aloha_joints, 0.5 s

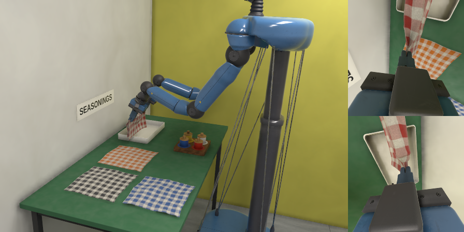R joints -14 28 81 -6 -85 -77, 675 -86 995, 43 -1 -90, 90 1 43, 2. L joints -12 27 83 -5 -84 -79, 673 111 991, 43 -1 -90, -90 0 -43, 3. Torso joints 764. Base. Camera -78 1756 1614, 27 -91 -31, -95 -30 4
[-0.209, 0.467, 1.447, -0.087, -1.474, -1.377, 0.03, -0.253, 0.491, 1.419, -0.113, -1.479, -1.336, 0.03, 0.764, 0.000, 0.000, 0.000]

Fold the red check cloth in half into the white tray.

[-0.208, 0.467, 1.444, -0.087, -1.471, -1.378, 0.00, -0.254, 0.493, 1.415, -0.114, -1.477, -1.335, 0.03, 0.764, 0.001, -0.122, 0.000]
